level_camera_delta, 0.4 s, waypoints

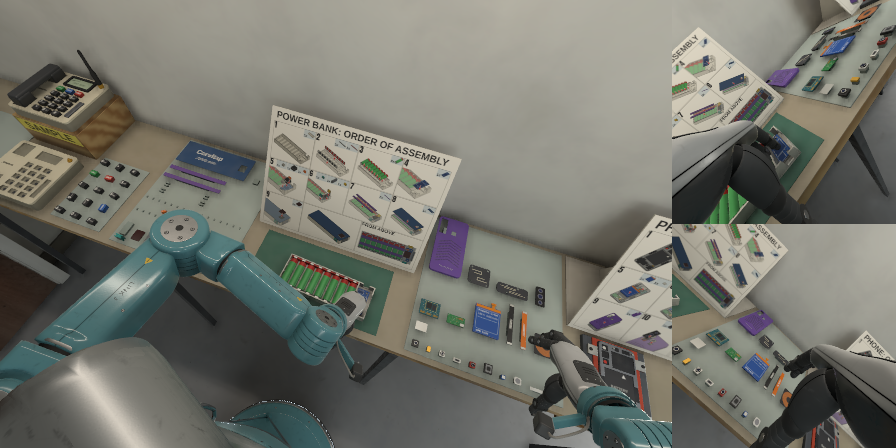R 381 612 75, 0 100 0, 33 0 94, 96, tips 15 -12 123, 21 106 124, 4 106 125. L 61 737 193, -1 100 -3, -55 -3 -83, 72, tips 15 12 123, 14 -106 123, 6 -44 74. Base. Camera 1620, 4 86 52, 100 -5 0

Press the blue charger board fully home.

R501501501500500500500t500500500 L499512500498500501499t500500500i502501501m500500500 B500500500
